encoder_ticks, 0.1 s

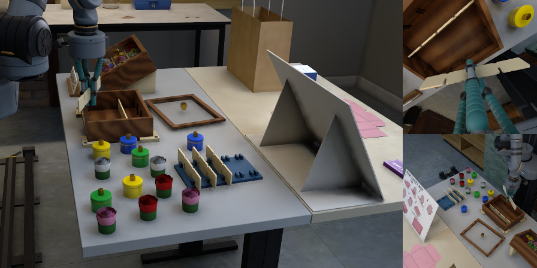R joints 40 -100 31 121 -8 33 42, 338 176 895, 0 0 -100, 16 -99 0, 8. Torso joints 773. Base. Camera 231 -1197 1435, 28 86 -42, 96 -29 5
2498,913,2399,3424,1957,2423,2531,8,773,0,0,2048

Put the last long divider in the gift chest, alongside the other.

2437,955,2436,3345,1951,2467,2562,0,773,0,0,2048
